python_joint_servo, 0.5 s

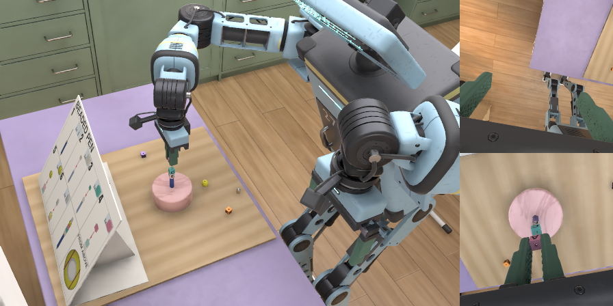R joints 117 34 -90 96 -87 91 -119, 522 -159 164, 1 1 -100, 0 -100 -1, 13. L joints 5 139 39 86 135 -101 25, 440 351 457, 0 0 -100, 0 -100 0, 110. Torso joints 431. Base. Camera 839 694 1109, -35 -61 -71, -90 44 6
right.servo_j([2.051, 0.602, -1.573, 1.674, -1.523, 1.588, -2.072])
right.gripper.move(0.013)
left.servo_j([0.091, 2.418, 0.675, 1.494, 2.361, -1.767, 0.439])
left.gripper.move(0.110)
torso.move(0.431)
base.move(0.000, 0.000, 0.000)

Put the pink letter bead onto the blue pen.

right.servo_j([2.012, 0.600, -1.587, 1.670, -1.550, 1.556, -2.074])
right.gripper.move(0.000)
